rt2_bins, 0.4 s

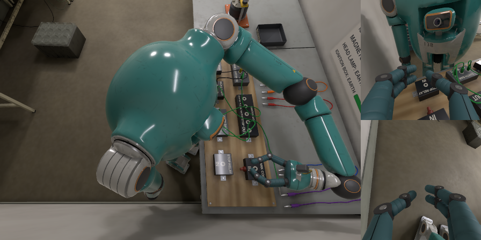R -128 -315 360, -67 7 -74, -38 82 43, 17, tips 0 -18 145, 12 16 146, -12 16 146. L 351 -35 975, -93 -25 -28, -21 96 -16, 17, tips 0 18 146, 12 -17 146, -12 -17 147. Base. Camera 193 -199 1580, -22 29 -93, 86 50 -5

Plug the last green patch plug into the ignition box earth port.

0 128 128 128 128 128 128 221 128 128 128 128 128 128 128 128 128 176 141 118 97 55 108 220 128 128 128 128 128 128 128 128 128 128 128 128
